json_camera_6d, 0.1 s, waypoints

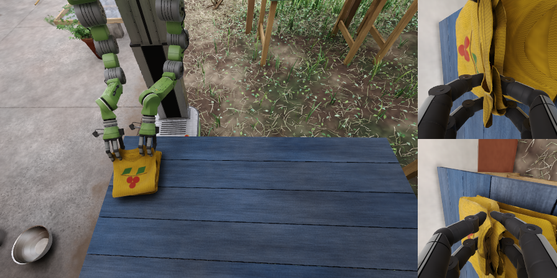R -436 88 992, 12 98 15, -2 -15 99, 1, tips 18 -7 147, 18 10 148, -18 12 149, -18 -8 147. L -291 71 991, -8 98 15, 7 -15 99, 3, tips 19 11 145, 18 -8 144, -18 -6 143, -18 13 144. Base. Camera 1750, -6 -55 -83
{"right": {"position": [-0.436, 0.088, 0.992], "rotation": [-0.992, 0.125, -0.001, -0.020, -0.151, 0.988], "gripper": 0.001, "thumb": [0.018, -0.007, 0.147], "index": [0.018, 0.010, 0.148], "middle": [-0.018, 0.012, 0.149], "ring": [-0.018, -0.008, 0.147]}, "left": {"position": [-0.291, 0.071, 0.991], "rotation": [-0.994, -0.094, 0.055, 0.068, -0.147, 0.987], "gripper": 0.003, "thumb": [0.019, 0.011, 0.145], "index": [0.018, -0.008, 0.144], "middle": [-0.018, -0.006, 0.143], "ring": [-0.018, 0.013, 0.144]}, "base": [0.000, 0.000, 0.000]}

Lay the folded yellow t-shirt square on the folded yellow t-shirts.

{"right": {"position": [-0.436, 0.087, 1.003], "rotation": [-0.992, 0.125, -0.002, -0.021, -0.151, 0.988], "gripper": 0.000, "thumb": [0.018, 0.023, 0.129], "index": [0.018, -0.033, 0.119], "middle": [-0.018, -0.032, 0.119], "ring": [-0.018, 0.031, 0.120]}, "left": {"position": [-0.291, 0.069, 1.002], "rotation": [-0.994, -0.093, 0.053, 0.067, -0.155, 0.986], "gripper": 0.000, "thumb": [0.019, -0.012, 0.132], "index": [0.018, 0.023, 0.125], "middle": [-0.018, 0.021, 0.126], "ring": [-0.018, -0.018, 0.127]}, "base": [0.000, 0.000, 0.001]}
